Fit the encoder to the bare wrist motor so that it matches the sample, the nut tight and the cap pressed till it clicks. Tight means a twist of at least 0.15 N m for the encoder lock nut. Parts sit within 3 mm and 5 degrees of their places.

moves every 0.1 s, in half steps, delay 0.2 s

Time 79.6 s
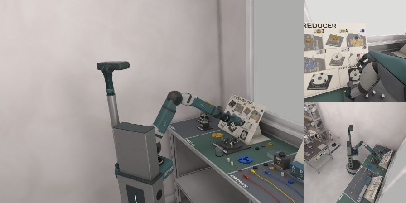C515 R634690717520577560596497472036t515512611i515582612m506543574e524611660

R557504402513526495500
R561506403513526495500
R568518415511522494500
R576538433509518496500
R583556457507512497500
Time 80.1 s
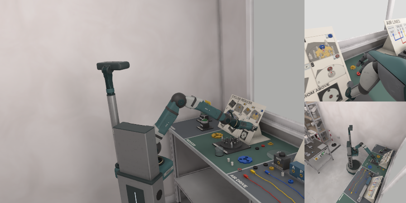C515 R650691692538568563586499449036t515512611i515582612m506543574e530614653

R584568480
R581570495500504498500
R573566502
R559554503
R540538503
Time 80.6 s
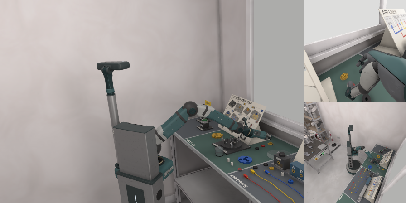C515 R671703680547563562580500439036t515512611i515582612m506543574e548631652

R522520503
hold
hold
R500500500
hold
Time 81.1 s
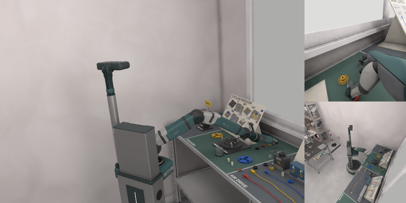C515 R682714681547563562579500439036t515512611i515582612m506543574e555643653

R501502504500500500500t501512495i501488496
R506504511500498500500
R508506518t501510496
R510508521500498500500t501508499i501493499
R510506519500498500500t500497500i500498499
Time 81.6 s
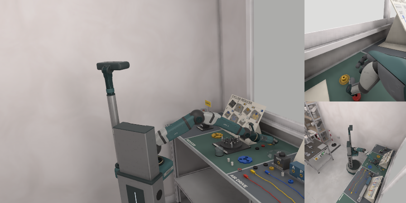C515 R683714682547563562580500440020t516522607i517571609m506543574e556644653

R510506519500498500500t500498499i501496498m500500498
R512508521500498500500t500501500i500498500m500501500
R511508523500498500500
R511514523500498500500t501504500m500500501
R510518521500498500500t500501499i500498499
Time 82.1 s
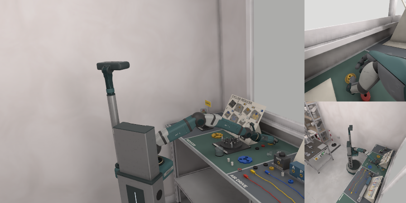C515 R686716687546563563581500441017t517523606i517566607m506543573e558649656

R509522516500498500500t501503499i501496499m500500499
R506522510t500500499i500499500m499500500
R503518505t500502499i500498499m500500499
Rt500501500i499502500m500500501
R500502500
